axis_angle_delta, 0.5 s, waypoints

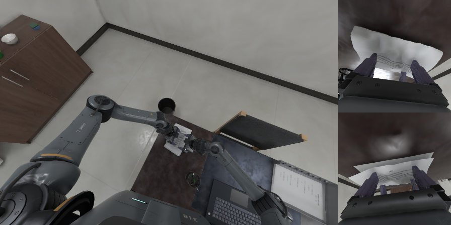R 337 -61 796, 12 46 -88, -97 25 0, 94. L 355 -1 799, -4 -39 -92, 99 -12 0, 94. Base. Head 15 69. Camera 214 14 1656, 35 9 -93, 26 -97 0

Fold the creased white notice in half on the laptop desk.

right position: -0.1 0.0 -1.7; rotation: 0.01 -0.22 0.97 0.8
left position: 0.1 0.1 0.0
base: 0.0 0.0 0.0
head: 0.1 0.0
